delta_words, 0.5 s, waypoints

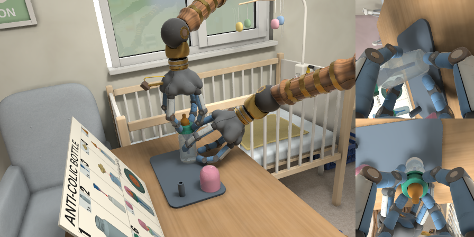R -18 350 814, -1 100 0, 56 0 83, 49, tips 0 -34 178, 34 0 179, 0 35 179, -34 1 179. L 11 446 812, -81 57 12, 50 58 64, 66, tips 0 35 179, 46 2 185, -2 -51 186, -35 0 179. Camera 497, -4 38 93, 99 12 0

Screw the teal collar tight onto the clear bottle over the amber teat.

R away 1 ccw 18 open 6t500497499i502501499m500502499r497500499 L down 3 tipaway 0 close 15t500500501i488496497m505512498r500500500
